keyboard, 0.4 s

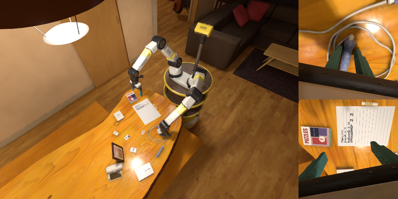R -183 1084 928, 0 100 0, 71 0 -70, 110. L 53 1336 585, -7 98 16, -92 0 -40, 33. Camera 2104, -4 79 61, 100 6 0

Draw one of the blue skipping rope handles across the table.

L> r11 z18
